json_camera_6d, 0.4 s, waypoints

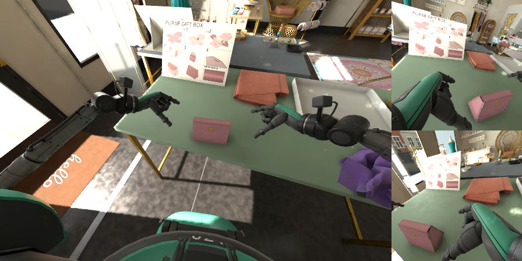R 217 -31 474, -72 31 62, 17 -79 59, 71, tips 15 -12 123, 15 105 124, 6 44 75, -10 40 66, -21 39 60. L -87 -71 506, 75 50 44, -17 78 -60, 72, tips 15 12 123, 15 -106 124, 7 -44 74, -10 -40 66, -22 -39 59. Base. Camera 1270, -2 -61 -80
{"right": {"position": [0.217, -0.031, 0.474], "rotation": [-0.668, -0.536, -0.516, 0.175, -0.787, 0.592], "gripper": 0.071, "thumb": [0.015, -0.012, 0.123], "index": [0.015, 0.105, 0.124], "middle": [0.006, 0.044, 0.075], "ring": [-0.010, 0.040, 0.066], "little": [-0.021, 0.039, 0.060]}, "left": {"position": [-0.087, -0.071, 0.506], "rotation": [0.637, -0.373, -0.675, -0.172, 0.784, -0.596], "gripper": 0.072, "thumb": [0.015, 0.012, 0.123], "index": [0.015, -0.106, 0.124], "middle": [0.007, -0.044, 0.074], "ring": [-0.010, -0.040, 0.066], "little": [-0.022, -0.039, 0.059]}, "base": [0.000, 0.000, 0.000]}

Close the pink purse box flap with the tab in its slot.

{"done": true}
